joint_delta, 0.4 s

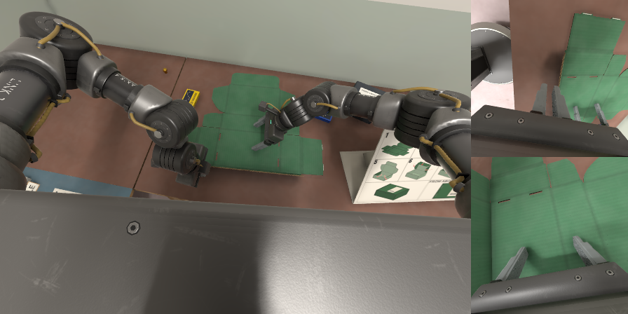R joints 60 21 -99 72 -37 2 46, 519 -49 18, 2 56 -83, 100 -4 0, 90. L joints 76 17 -120 127 -64 -44 92, 342 119 96, 20 -13 -97, 95 -20 22, 12. Torso joints 850. Base. Camera 105 2 743, 41 3 -91, 6 -100 0

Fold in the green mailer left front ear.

R490487490475506502486501 L436590498473592464271488 T499 B500500500
